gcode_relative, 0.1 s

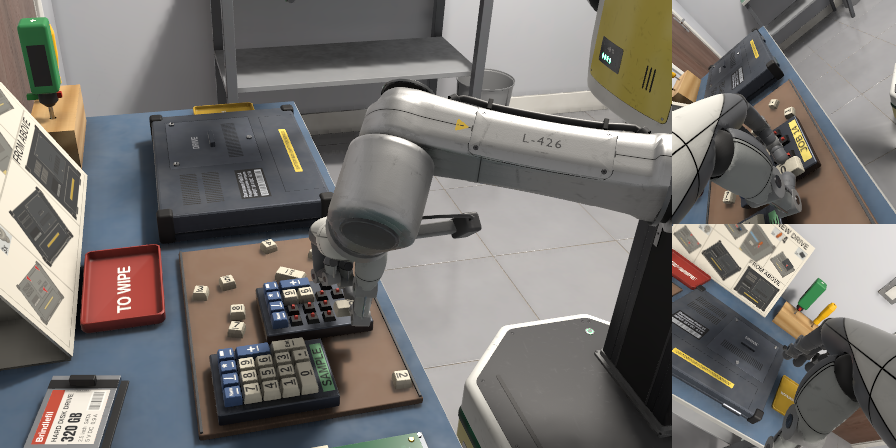R 563 -178 257, 0 0 -100, 100 0 0, 104, tips 9 -10 133, 25 112 135, 7 113 135, -11 113 131. L 652 340 55, 1 0 -100, -4 100 0, 3, tips 17 -37 122, 19 -65 124, 7 -48 68, -11 -46 60. Camera 827 956 569, -21 -82 -54, -97 23 2

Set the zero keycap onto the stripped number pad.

T2 G91 G1 X0.1 Y-3.0 Z-0.1 A-0.1 B0.0 C-6.9 S0.5
